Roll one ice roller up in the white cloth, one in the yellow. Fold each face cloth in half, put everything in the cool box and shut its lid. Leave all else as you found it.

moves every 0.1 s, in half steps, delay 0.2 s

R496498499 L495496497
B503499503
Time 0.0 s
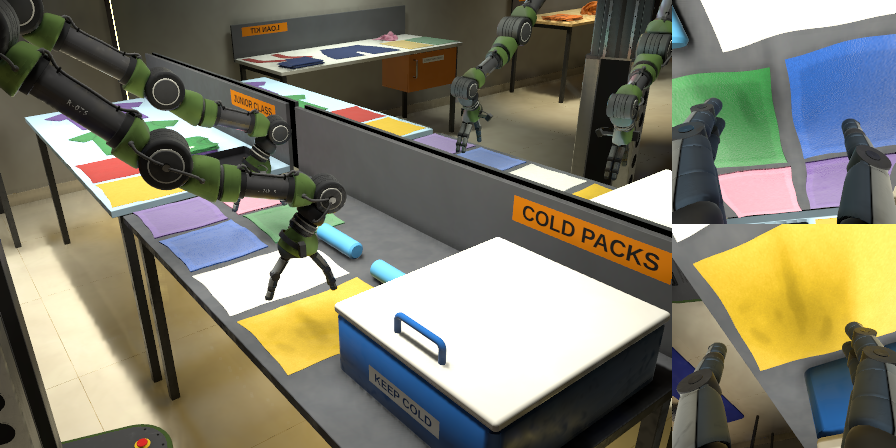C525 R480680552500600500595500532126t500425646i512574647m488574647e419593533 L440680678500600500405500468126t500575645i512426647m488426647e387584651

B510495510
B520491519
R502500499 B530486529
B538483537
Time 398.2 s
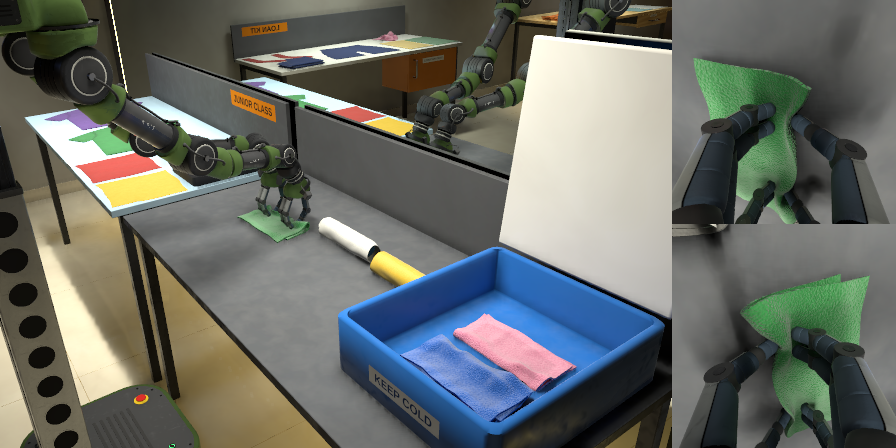C525 R464706698485598489421482442014t500485646i512516647m488515647e408622627 L442706724486598489579518559016t500517645i512483647m488484647e359627686

R498504496496500502500t500501499i500494499m500499499 L497504498498500503500t500493499i500507499m500507499
Ri500493499m500499499 Lm500507499
Ri500493499 L497502501499500502500t500495500i500502499m500506499
Ri500498499 Lt500500499m500507499
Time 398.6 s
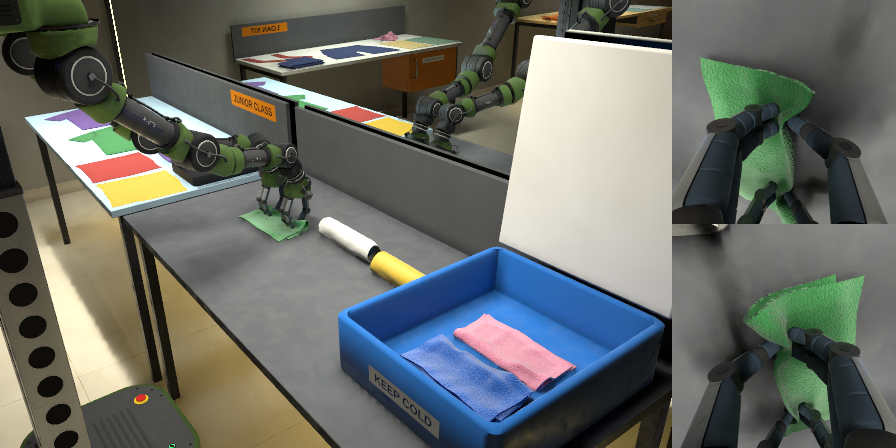C525 R464706698484598488421480442010t500487647i512513647m488514648e409620629 L442706723484598488579521558007t500512646i512487647m488488647e361625687

Rt500511496i500492496m500492497 Lt500493497i500507497m500506497
Rt500520491i500485493m500485494 Lt500484492i500515494m500513494
Rt500526486i500479490m500480491 Lt500476487i500522491m500519490
Ri500481491 Lt500475486i500523490m500520490
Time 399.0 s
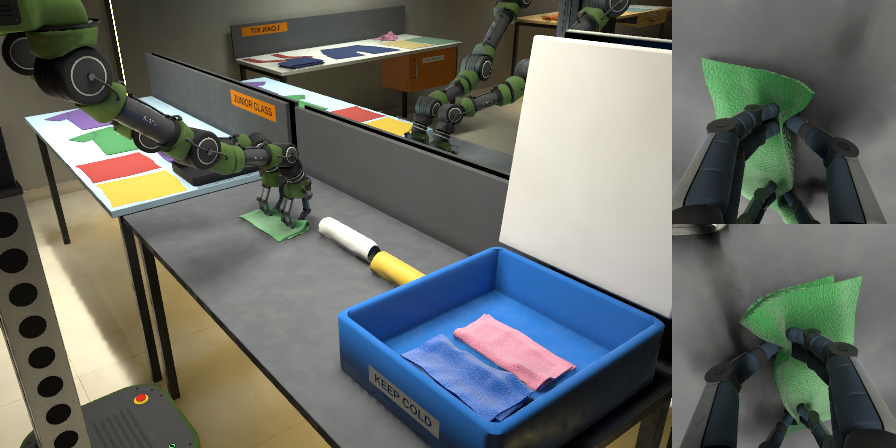C525 R464706698483598487421478442009t500486645i512511647m488514647e410619630 L442706724483598487579522558006t500511646i512487647m488490648e362624687

Rt500523487
hold
Rt500522488
hold
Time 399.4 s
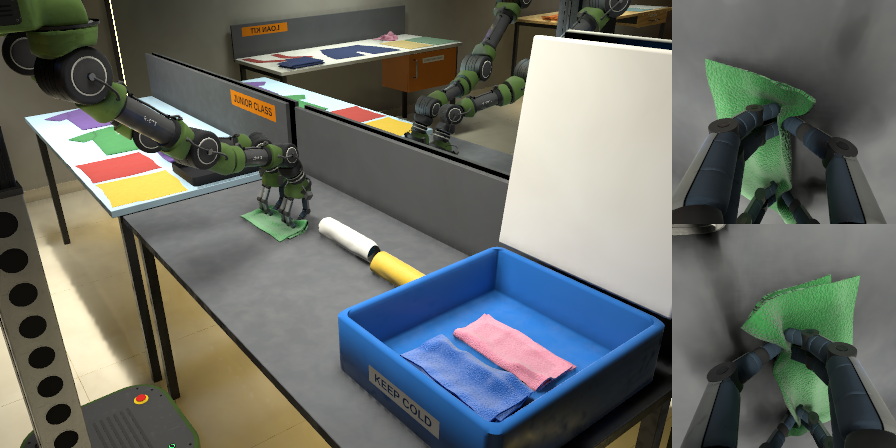C525 R463706698483598487421478442004t500489644i512508646m488512645e410619630 L443706724483598487579522558000t500507644i512488647m488492646e362624687

R498496496 L497496498
R498484496 L495486497501500498500
R496472495503498499500 L493474496
R494460491504498498500m500483493 L492462495502500497500
R490452489 L493452493
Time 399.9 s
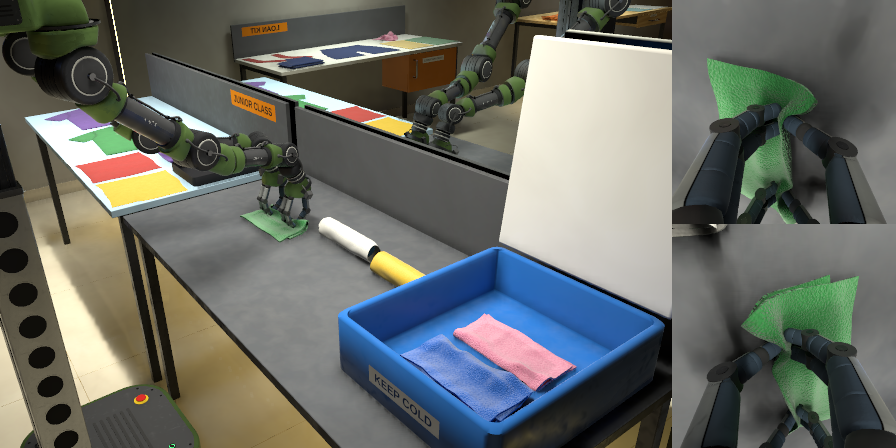C525 R464705698483598487421478442003t500489644i512508646m488511645e409620629 L442705723483598487579521558000t500507644i512489647m488492646e361625687

R490446489502500497500 L492446490502500497500
R490442489503500495500 L492442490502500497500
R490440486503500495500 L490440489505500496500
R489438484503500495500 L490438486505500496500
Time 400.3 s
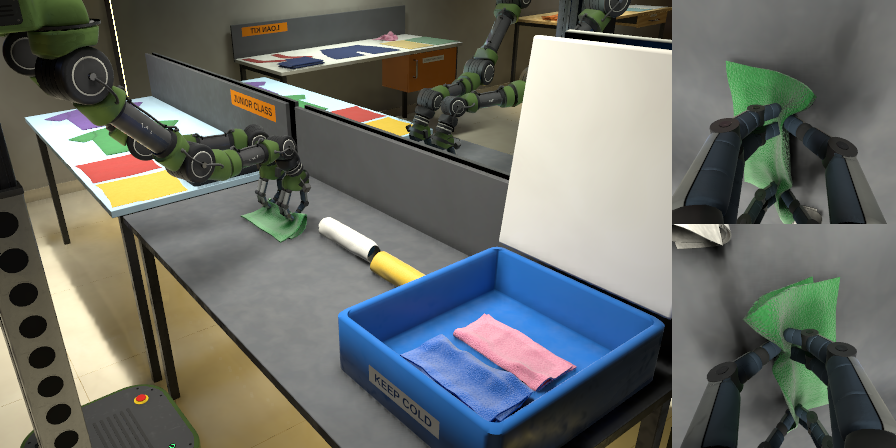C525 R463698696484598488421481441003t500489644i512508646m488511645e406626625 L441698723485598488579519558000t500507644i512489647m488492646e357629685

R487434480504500493500 L486436481506500494500
R486432477504500493500 L485432479504500493500
R483430475506500494500 L484430476504500493500
R484428473506500494500 L486428477504500493500
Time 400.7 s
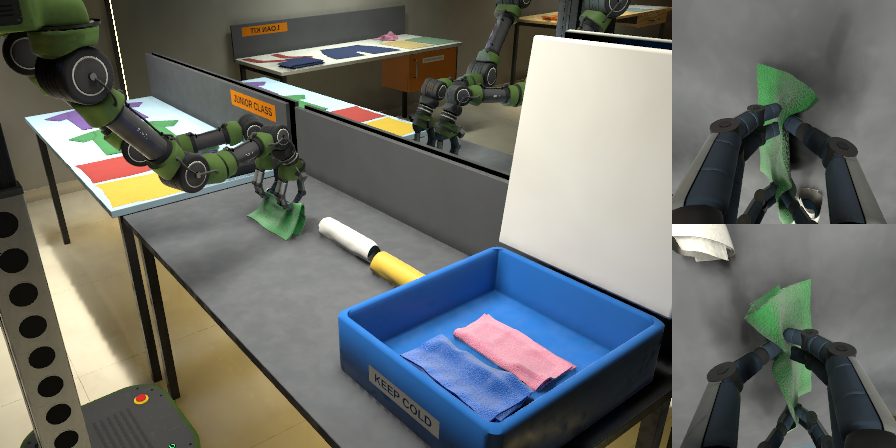C525 R461688694488599491421485441003t500489644i512508646m488511645e402631620 L440688721488599491579515559000t500507644i512489647m488492646e353633683

R485428474504500493500 L489428476504500493500
R488428474504500493500 L491426477506500494500
R492426476504500493500 L492426476506500494500
R494426475503500495500 L493424477
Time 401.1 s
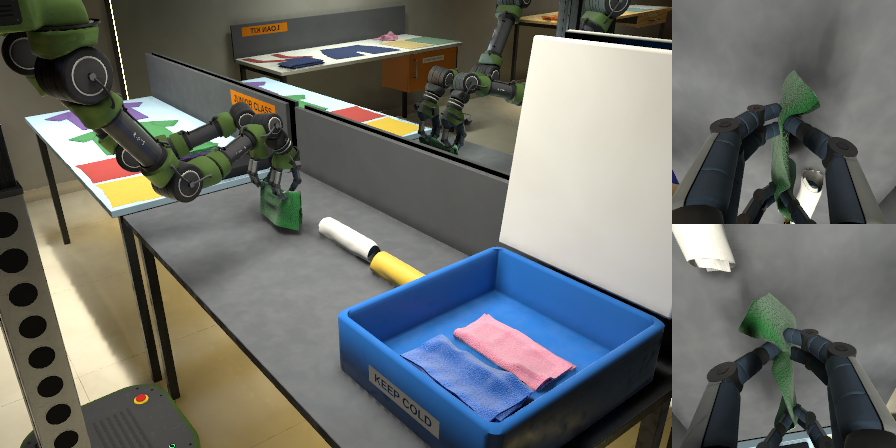C525 R459677690492599494420490440003t500489644i512508646m488511645e398635615 L438677717492599494580510559000t500508644i512489647m488492646e350636680

R496424476503500495500 L496426476503500495500
R497424475 L498426477503500495500
R497426475502500497500 L499426476503500495500
R499428476502500497500 L499426476503500495500
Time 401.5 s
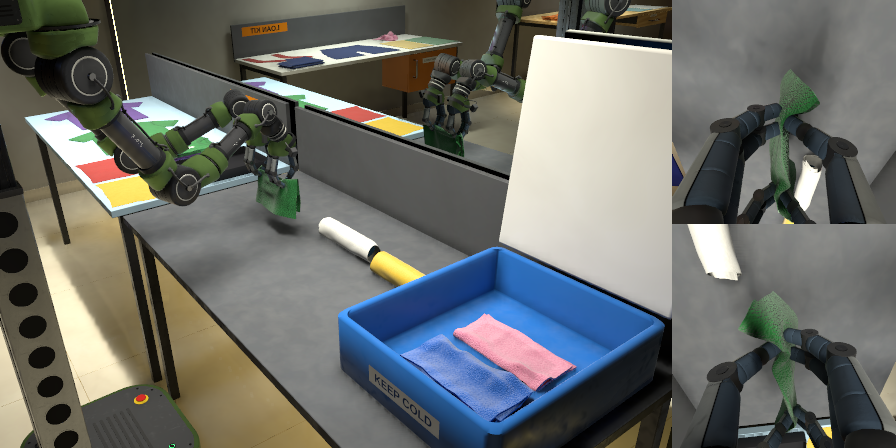C525 R458665687495600497420494440003t500489644i512508645m488510645e397637613 L438665714495600496580506559000t500508644i512489647m488492646e349637678

R499430476503500495500 L501428477
R502430475 L501430477502500497500
R502432475502500497500 L502434478
R503436476502500497500 L503436476502500497500
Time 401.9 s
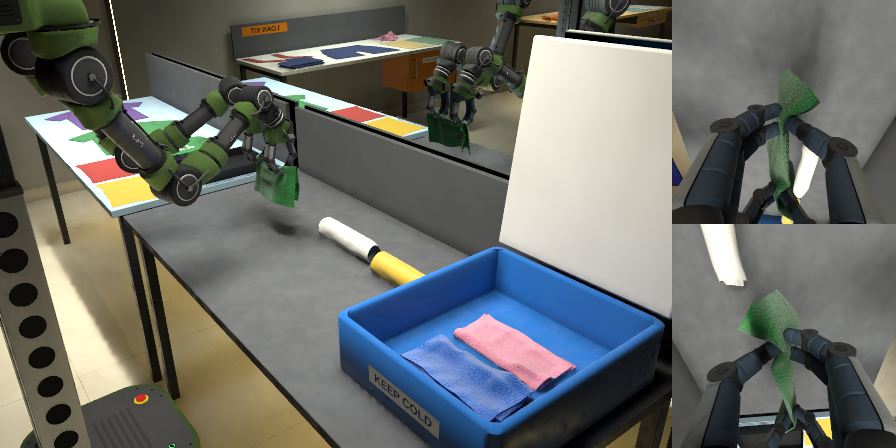C525 R458654683497600498420497440003t500489644i512508645m488510644e398637613 L438654710498600498580503559000t500508644i512489647m488492646e351636677

R504440479 L504440479
R506444480 L504444479
R505446482501500498500 L505448482501500498500
R505452482 L505452482
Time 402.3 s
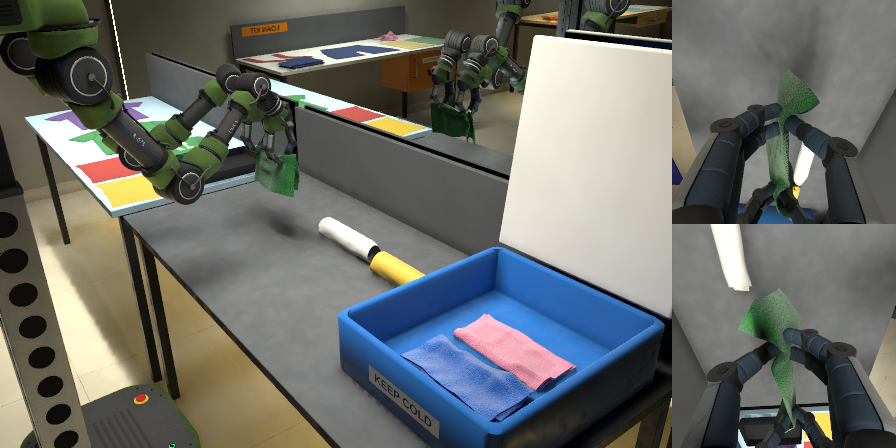C525 R459644680499600500420499440003t500489644i512508645m488510644e400636613 L439644707499600499580501559000t500508644i512489647m488492646e354634676

R503456483 L505456484
R504464486 L503466488
L500476493
hold
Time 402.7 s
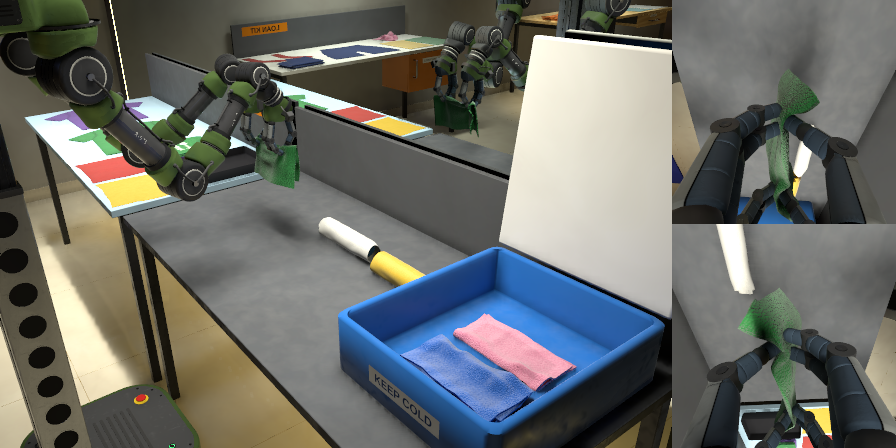C525 R460636677499600500420500440003t500489644i512508645m488510644e402634615 L440636704500600499580500559000t500508644i512489647m488492646e357631676

hold
L498498499501500498500
hold
hold
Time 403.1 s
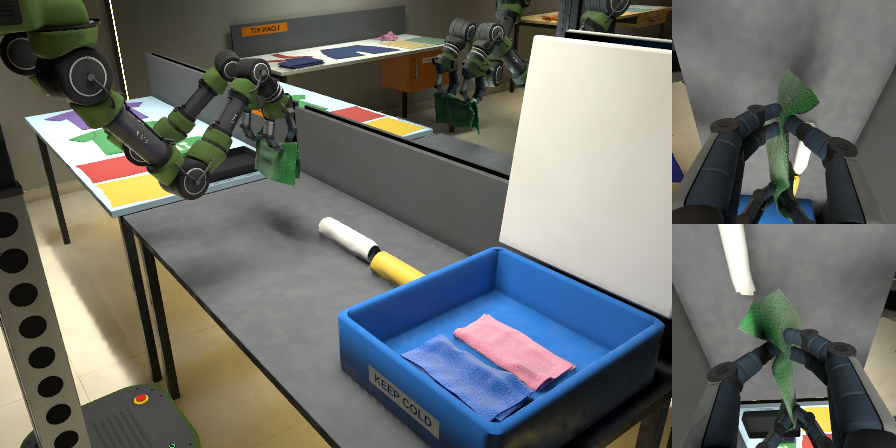C525 R461634676499600500420500440003t500489644i512508645m488510644e403633615 L440634703500600499580501559000t500508644i512489647m488492646e359630676

hold
hold
hold
hold
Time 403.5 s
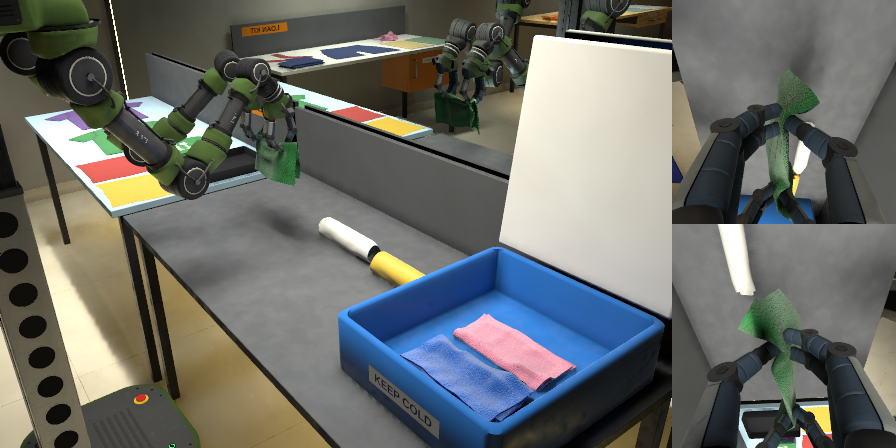C525 R461634676499600500420499440003t500489644i512508645m488510644e403633615 L440634703500600500580500559000t500508644i512489647m488492646e359630676

B500498500
B500494500
B500489500
B500484500
B500478499
B501473499
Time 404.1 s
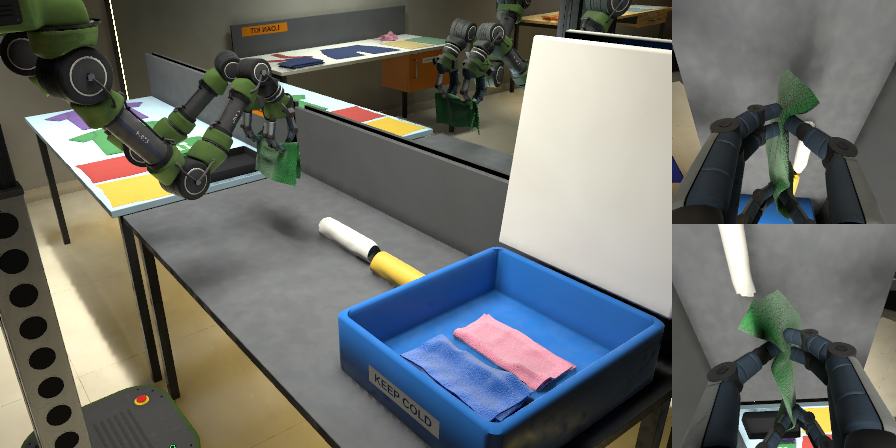C525 R462634675500600500420500440003t500489644i512508645m488510644e404633614 L441635702501600500580500559000t500508644i512489647m488492646e360630674

B501468499
B501463499
B500458499
B500454499
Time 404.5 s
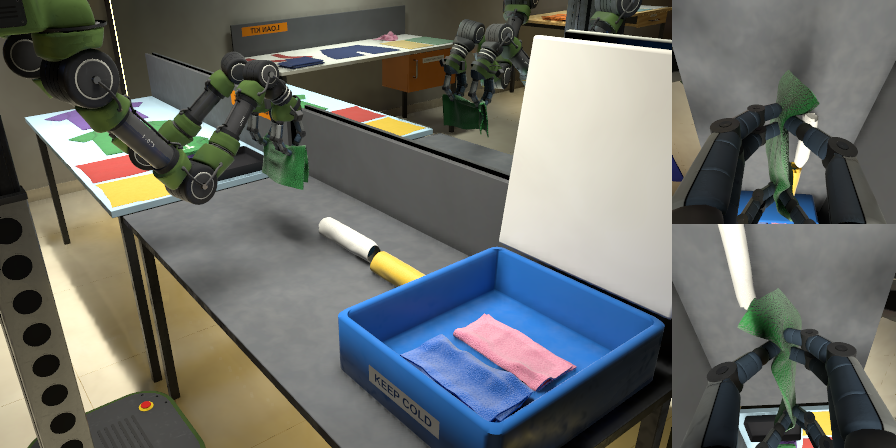C525 R468634666499600500420500440003t500489644i512508645m488510644e411633605 L448634693501600500581500559000t500508644i512489647m488492646e367630666

B501450499
B501446499
B501442499
B501438498
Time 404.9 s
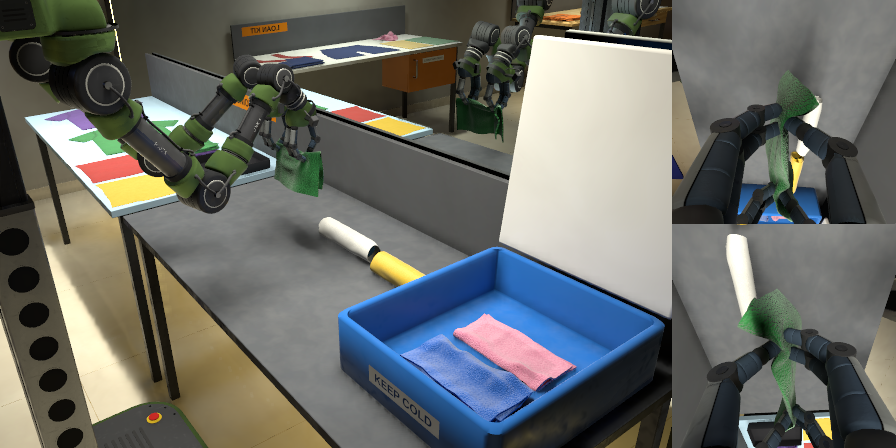C525 R480634651500600500420500441003t500489644i512508645m488510644e422633590 L460634678501600500581500559000t500508644i512489647m488492646e378630651

B501435498
B501433498
B501431499
B501429499
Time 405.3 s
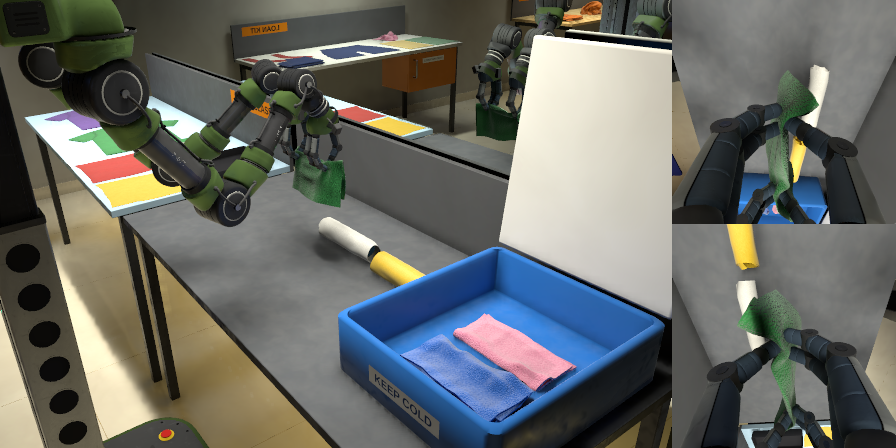C525 R496634631499600500419499441003t500489644i512508645m488510644e437633570 L475635658500600500581500559000t500508644i512489647m488492646e394630630

B500427499
B501426498
B501425498
B501425498
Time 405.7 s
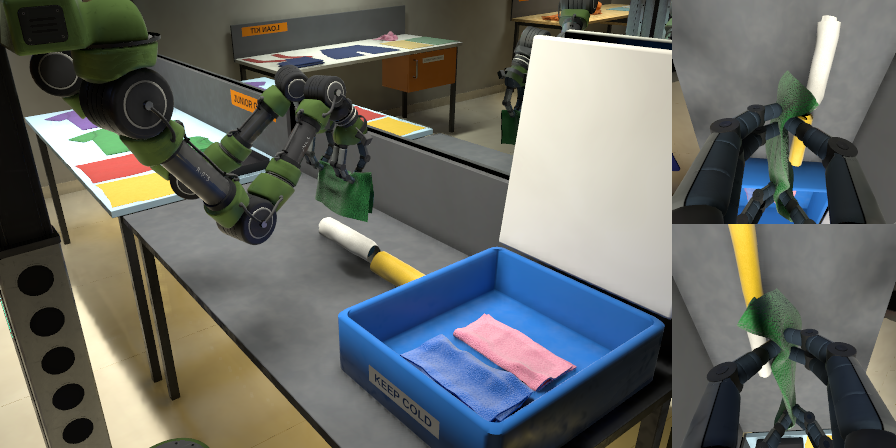C525 R513634607499600500419499441003t500489644i512508645m488510644e455633546 L493635634500600500581500558000t500508644i512489647m488492646e411630607

B501424498
B501425498
B501426498
B501427498
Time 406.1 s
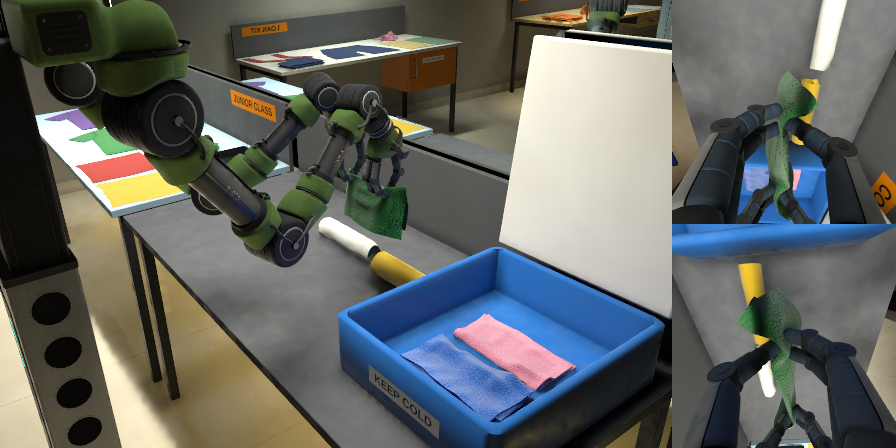C525 R532634581499600500419499442003t500489644i512508645m488510644e474633521 L513635608500600500582500558000t500508644i512489647m488492646e430630582

B501428498
B501431499
B501433499
B501436499
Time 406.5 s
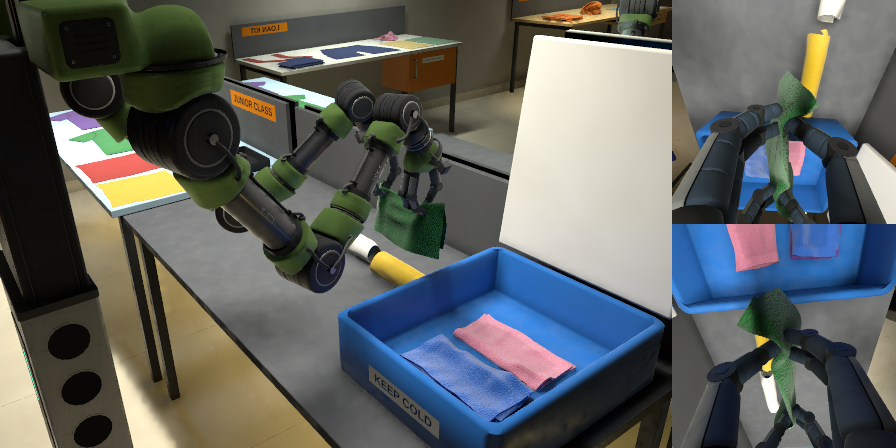C525 R551634555499600500419500442003t500489644i512508645m488510644e492633496 L531634583500600500582500557000t500508644i512489647m488492646e449630557

B500439498
B500442498
B501445499
B501449499
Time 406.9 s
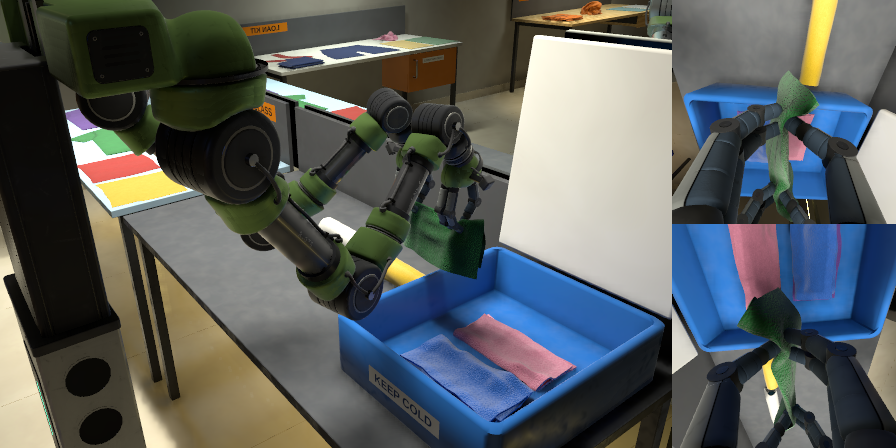C525 R567635533499600500418499442003t500489644i512508645m488510644e507633474 L547635561500600500582500557000t500508644i512489647m488492646e465630536

B501454499
B500458499
B501463499
B500468499
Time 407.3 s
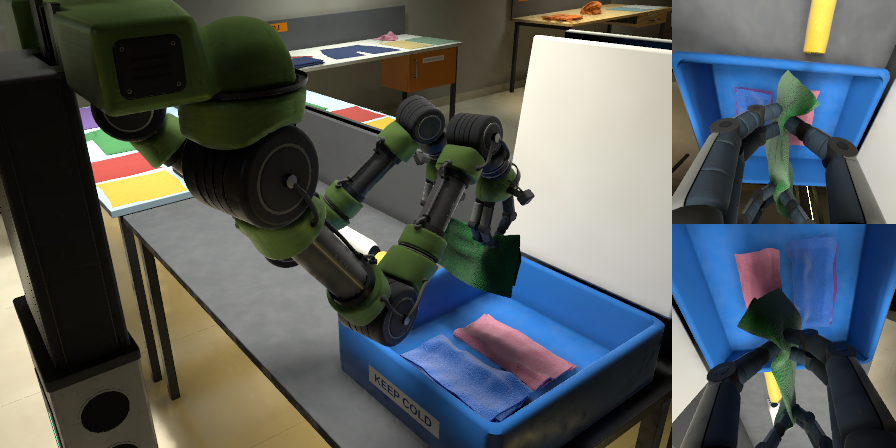C525 R580635515499600500418499443003t500489644i512508645m488510644e520633456 L560635543500600500582500557000t500508644i512489647m488492646e477630518

B501473499
B500478500
B500483500
B500489500
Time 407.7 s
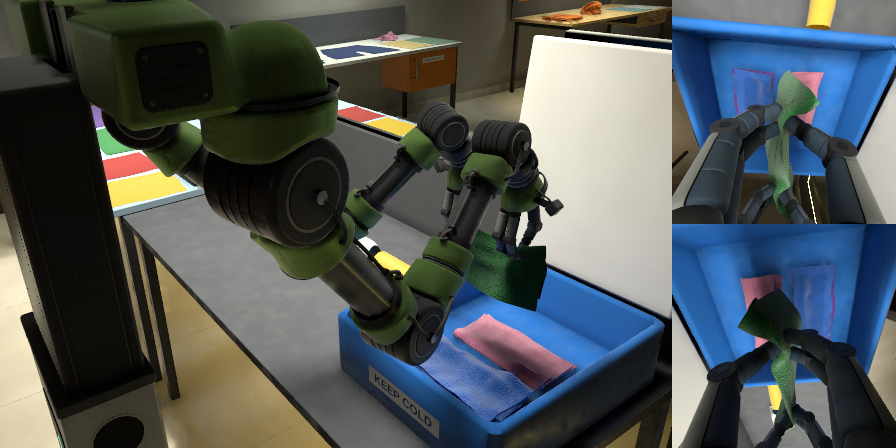C525 R588634504499600500418500443003t500489644i512507645m488510644e528633445 L568634531500600500582500557000t500508644i512489647m488492646e486630507

B500494500
hold
hold
hold
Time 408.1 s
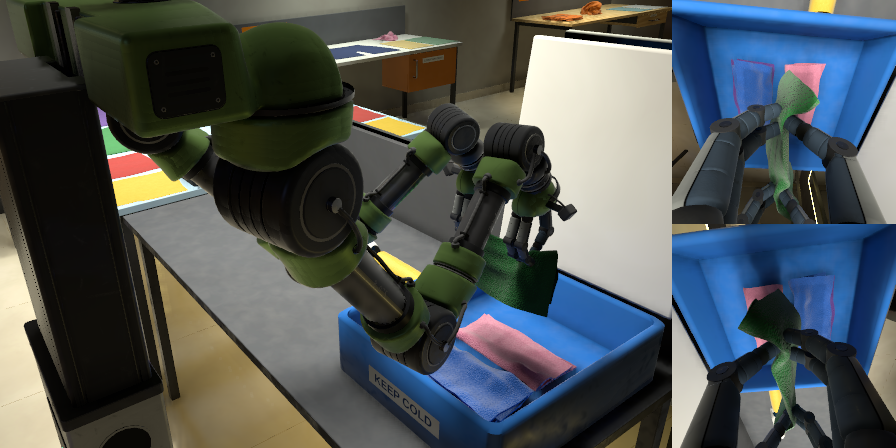C525 R591634499499600500418500443003t500489644i512507645m488510644e531633441 L571634527500600500582500557000t500508644i512489647m488492646e489630503

hold
hold
hold
hold
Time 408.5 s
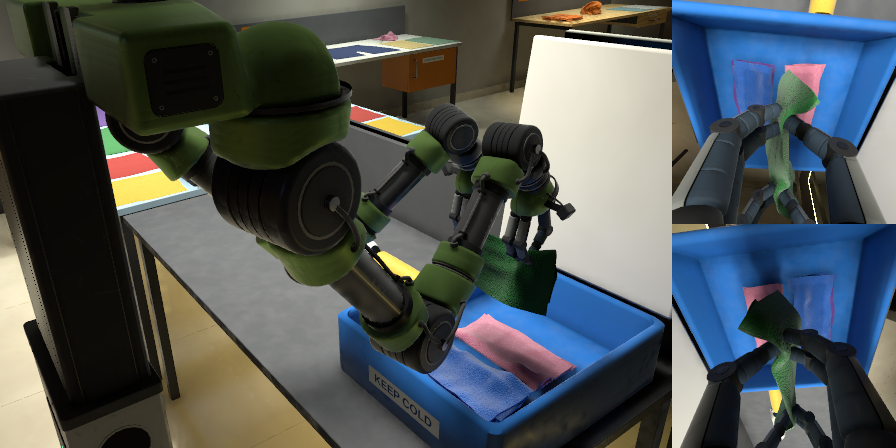C525 R590634500499600500418500443003t500489644i512507645m488510644e531633441 L571634528500600500582500557000t500508644i512489647m488492646e489630502

hold
hold
R491506495 L491508495
R487516490 L485516489
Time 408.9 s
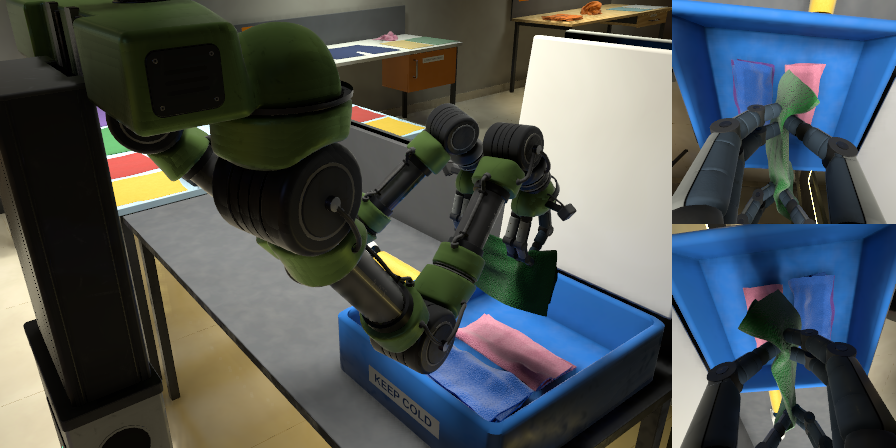C525 R591634500499600500418500443003t500489644i512507645m488510644e531633441 L571634527500600500582500557000t500508644i512489647m488492646e489630502

R481526484 L481526484500498500500
R479532481500498500500 L478530482
R477534480 L477534480
R479538481 L476536481499498502500
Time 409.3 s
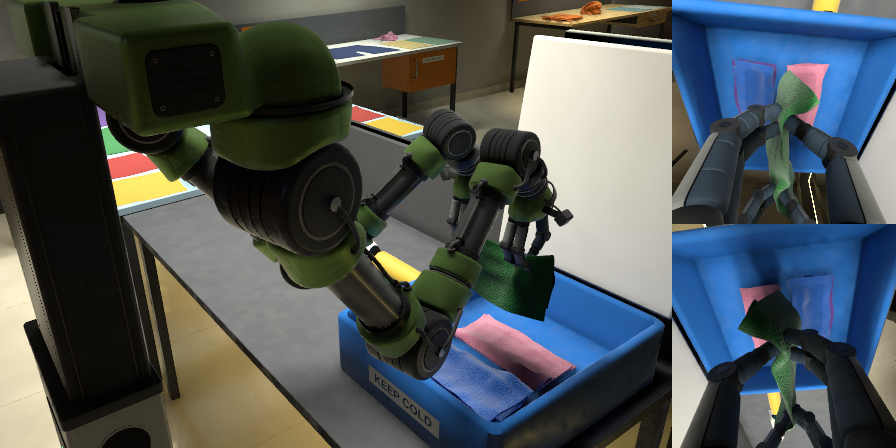C525 R589637498499600500418500443003t500489644i512507645m488510644e529635439 L570637526501600500582500557000t500508644i512489647m488492646e487632502

R478540482 L478540482
R480542483497500501500 L478542482
R480544483 L480544483501498503500
R481546484 L481546484
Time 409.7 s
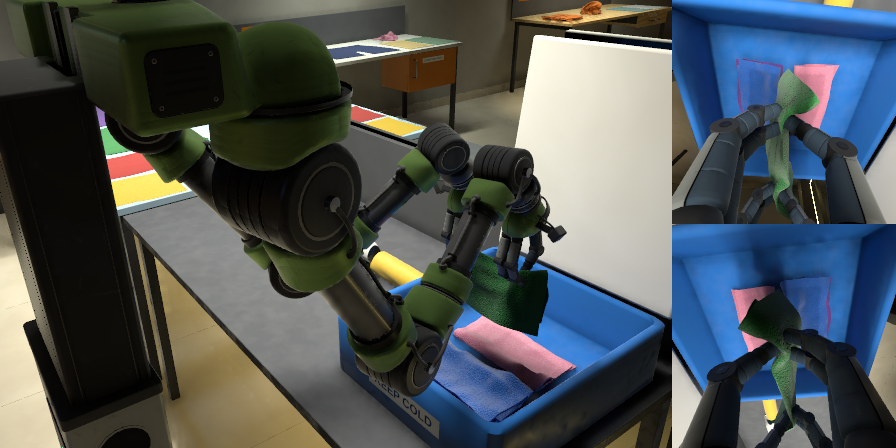C525 R586643496499600500418500442003t500489644i512508645m488510644e525639435 L566643523500600499582501558000t500508644i512489647m488492646e482636500

R483550485499500502500 L483550485498500503500
R485552486 L485552486
R486554487498500503500 L486554487496500502500
R488556488497500505500 L487556490497500505500
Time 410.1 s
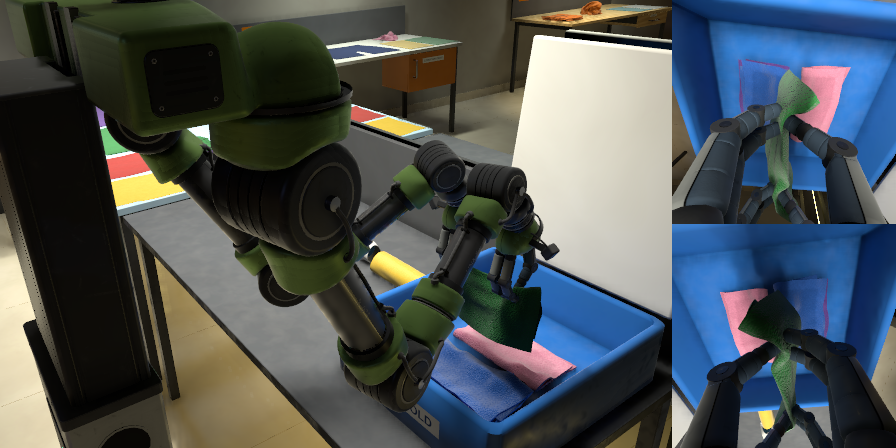C525 R583651493498600499418498442003t500489644i512508645m488510644e521642431 L564651521498600499581502558000t500508644i512489647m488492646e477639498

R489556491497500505500 L489556491497500505500
R492554493496500507500 L491554495496500507500
R498550499494500506500 L498550499494500506500
R505548503493500508500 L504548505494500506500
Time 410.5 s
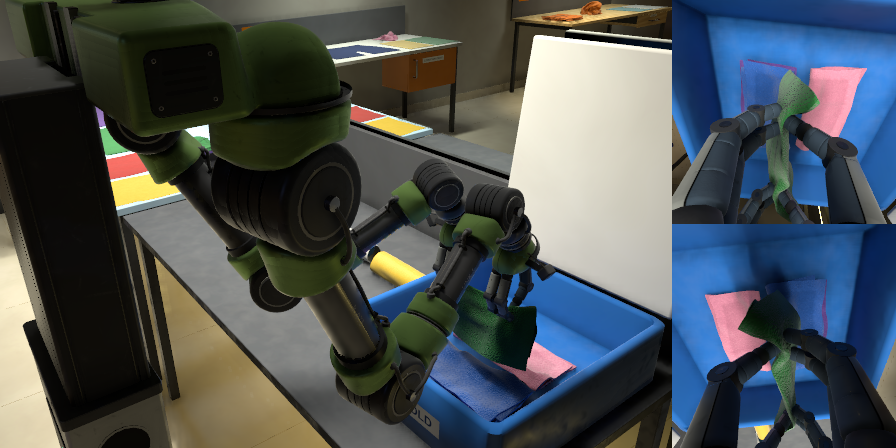C525 R581660492496600497419495442003t500489644i512508645m488510644e518644427 L562660519496600497581505558000t500508644i512489647m488492646e474641497

R511544509493500508500 L511544509493500508500
R518540513495500509500 L518540513495500509500
R523534516495500509500 L522534518494500510500
R527528518494500510500 L526528520494500510500
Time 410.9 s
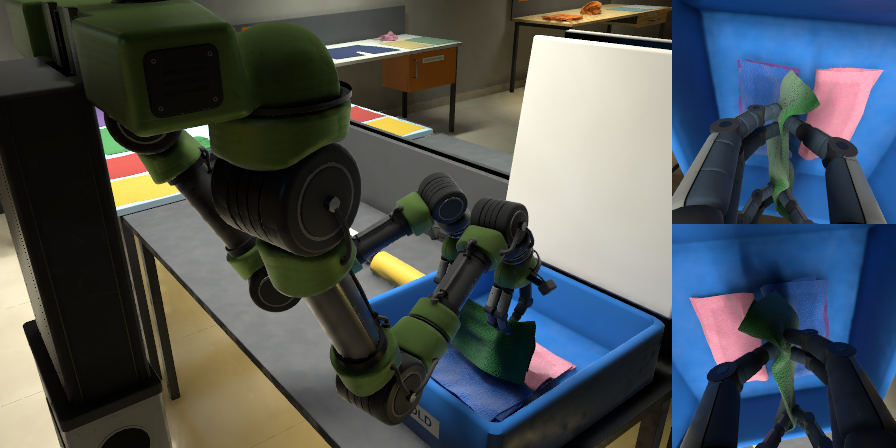C525 R582668492491599494419489442003t500489644i512508645m488510644e518644427 L563668520491599494581511558000t500508644i512489647m488492646e473641498

R531522523492500509500 L528524523492500509500
R534520525493500508500 L534520525493500508500
R536518526494500506500 L536518526494500506500
R536518526497500505500 L535518527497498505500
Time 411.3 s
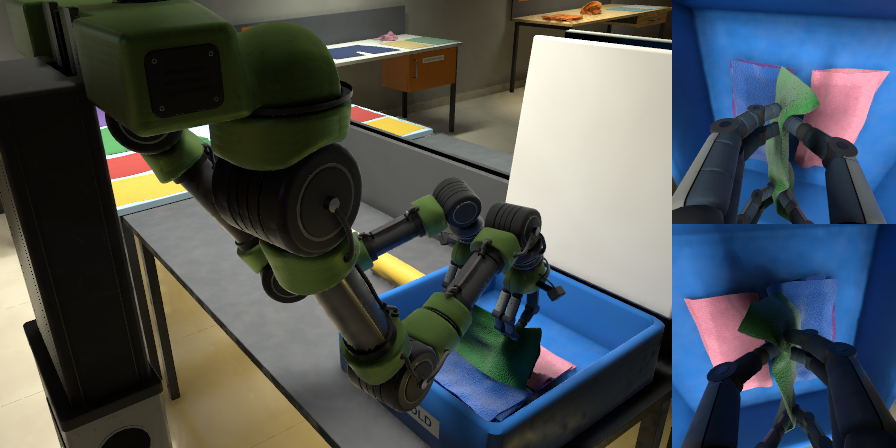C525 R587673495486598490420483443003t500489644i512508645m488510645e523642431 L567673523485598490580518557000t500507644i512489647m488492646e478638500

R534518525498500503500 L533518526498498503500
R533520524498500503500 L531518525
R533520524 L533520524497500501500
R533520524 L531520523
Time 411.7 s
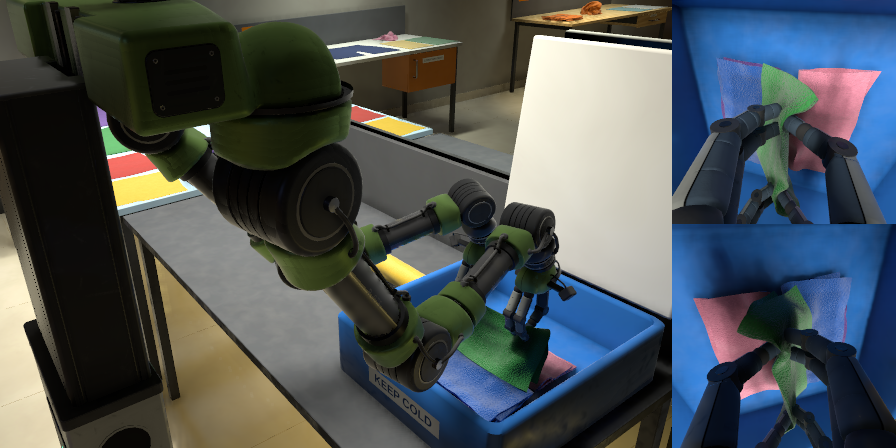C525 R593676500483598488420479443003t500489644i512508645m488510645e528637436 L573676527482598488579522557000t500507644i512489647m488491646e485633503

R531520523 L533520524
R531520523 L531522523
R529522522501500498500 L529522522501500498500
R527524521502500497500 L527522521504500498500
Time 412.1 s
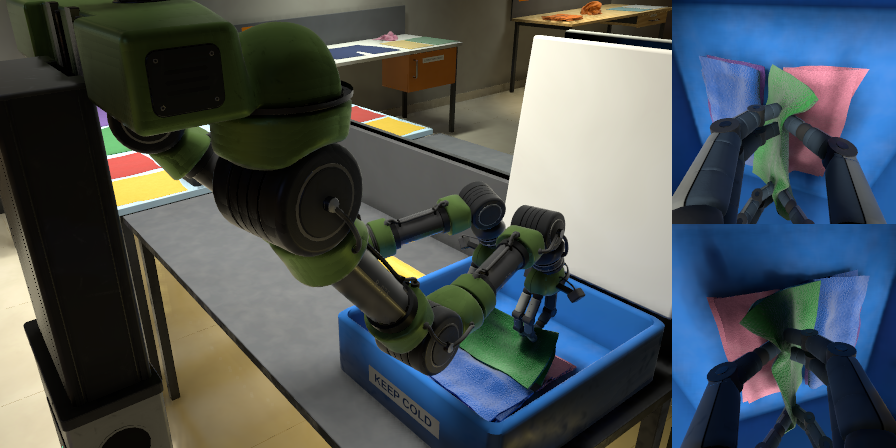C525 R598680503482597487421477443003t500489644i512508645m488510645e533633439 L579680531482597487579523557000t500507644i512489647m488491646e490628506

R527524521503500495500 L526522520505500496500
R527524518503500495500 L526522520504500493500
R525522517504500493500 L524524519504500493500
R523522516506500494500 L524524519504500493500
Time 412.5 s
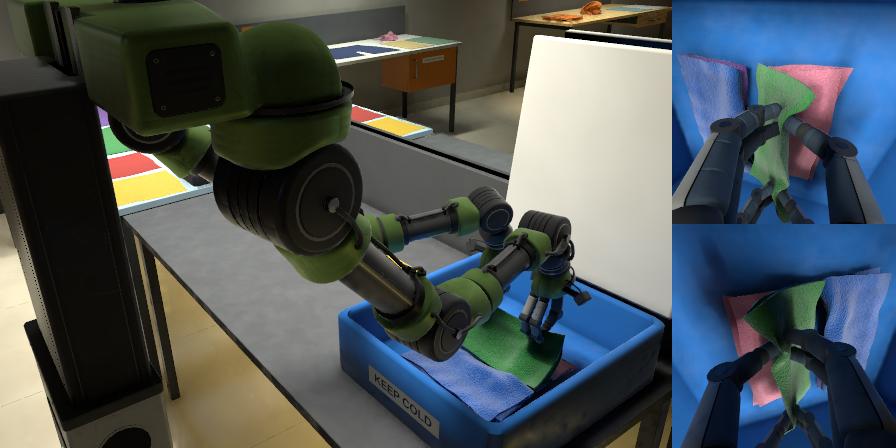C525 R603684507483598488420479443003t500489644i512508645m488510645e536629442 L583684534483598488579521557000t500507644i512489647m488491646e495623507

R520522517506500494500 L520524517504500493500
R521522515506500494500 L520522517504500493500
R520522514505500491500 L517522515504500493500
R518522513505500491500 L516520512507500492500
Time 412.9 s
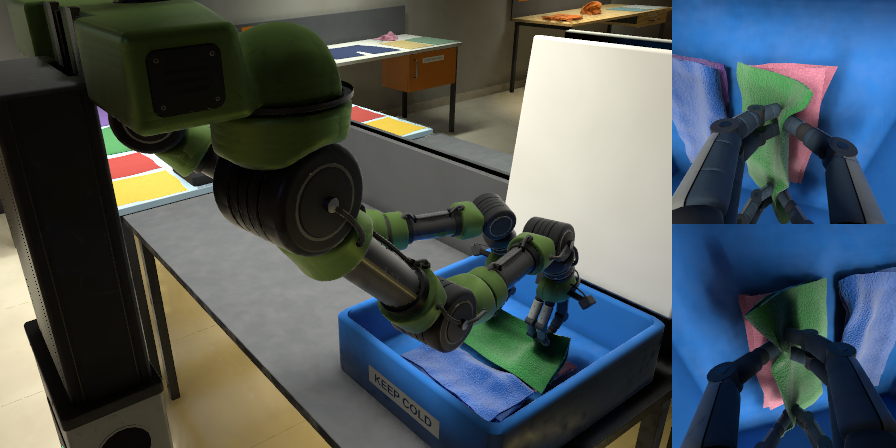C525 R607688510486598490420482443003t500489644i512508645m488510645e539627444 L588688537486598490580517557000t500507644i512489647m488492646e498620509

R516520512505500491500 L515518511507500492500
R513518510505500491500 L513518510507500492500
R511516509505500491500 L511516509505500491500
R509516508507500492500 L511516509505500491500
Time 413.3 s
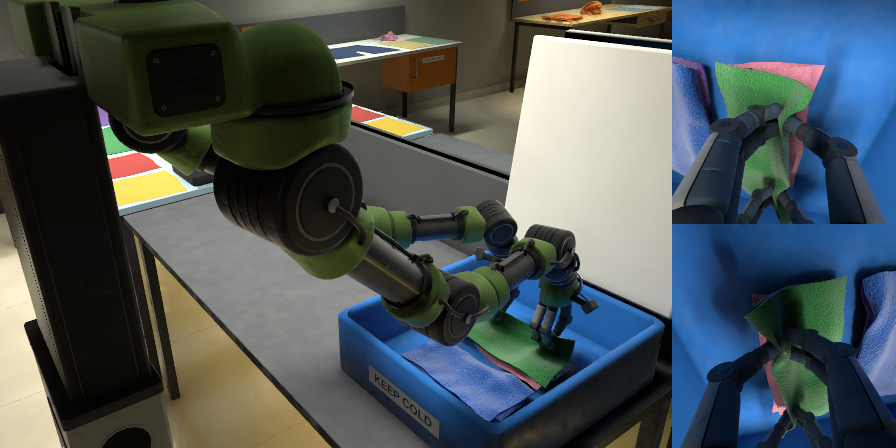C525 R611692512490599493419487442003t500489644i512508645m488510645e540625446 L591692540489599493581513558000t500507644i512489647m488492646e500617510

R509514508507500492500 L508514507505500491500
R507512504507500492500 L506512506505500491500
R505508503504500493500 L502508504
L499502502503500495500
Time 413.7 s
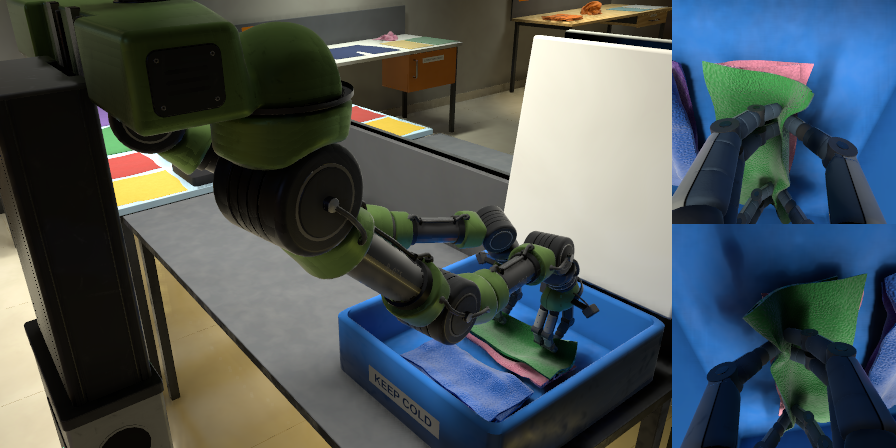C525 R613694514494600496419492442003t500489644i512507645m488510644e540624446 L593694541493600495581508558000t500508644i512489647m488492646e501615510

L497498501
hold
hold
hold
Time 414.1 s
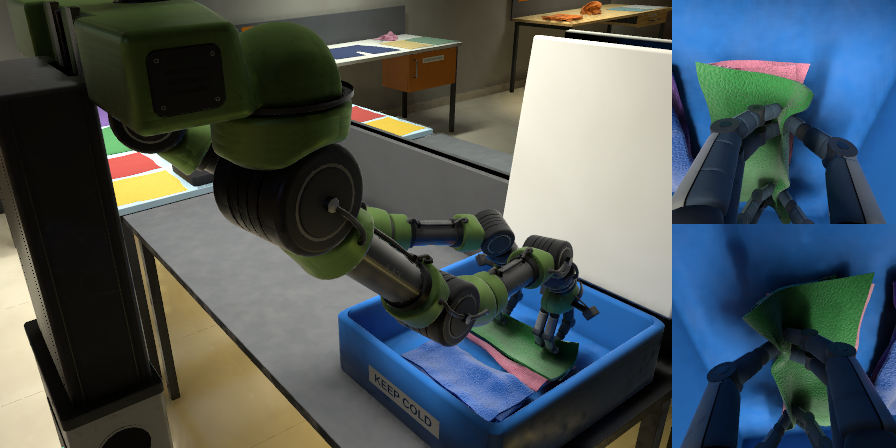C525 R613695514496600497419495442002t500489644i512507645m488510644e540625446 L594695542496600497581505558000t500508644i512489647m488492646e501616510

hold
hold
L494496499
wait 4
R493492496499500502500 L492492498498500503500
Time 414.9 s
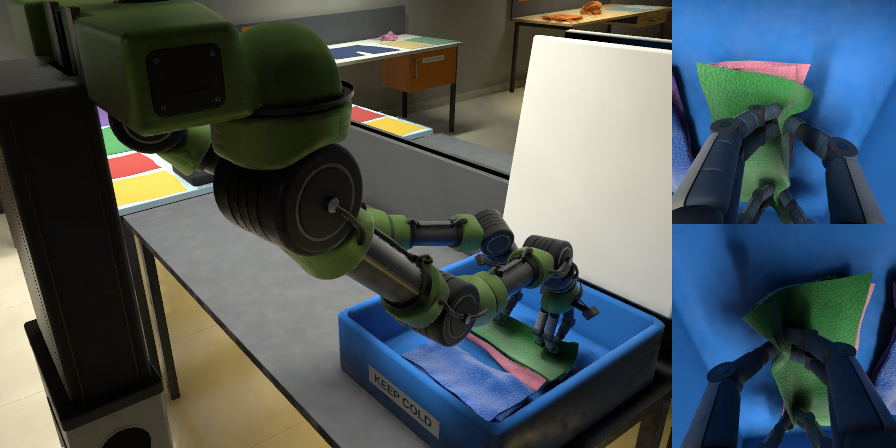C525 R613695514496600497419495442002t500489644i512507645m488510644e540625446 L593695542496600497581505558000t500508644i512489647m488492646e500617510

R488486493497500505500 L488486493497500505500
R483480490496500507500 L484478491496500507500
R480476486494500506500 L481476489496500507500
R477472484495500504500 L476474486
R475470483 L472472484498500503500
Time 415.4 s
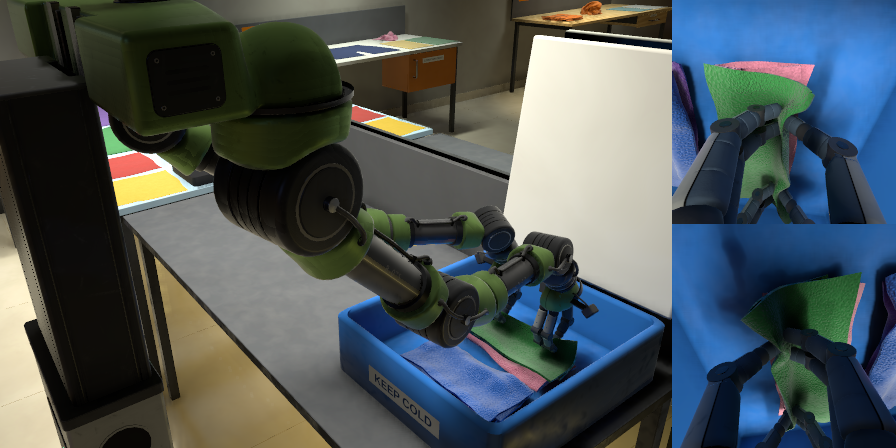C525 R612694513493600496419492442002t500489644i512507645m488510644e540625445 L592693541493600495581508558000t500508644i512489647m488492646e500617510

R472468481 L472468481
R471468478499500502500 L472466481499500502500
R471466478 L470464480
R471464478 L470462480
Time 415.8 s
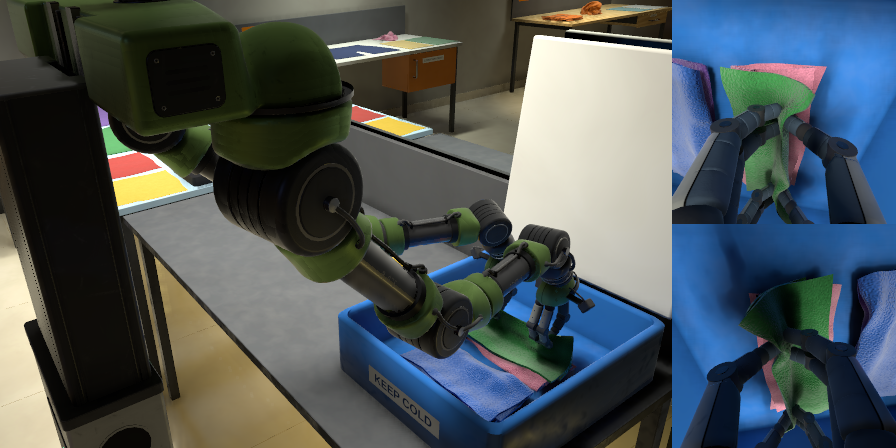C525 R608689511492600494419490442002t500489644i512507645m488510644e537629443 L589689538492600494581510558000t500508644i512489647m488492646e496622508

R470460480500500500500 L468460479500500500500
R470456480501500498500 L470458480501500498500
R470454480502500497500 L470454480502500497500
R472452481504500493500 L472454481503500495500
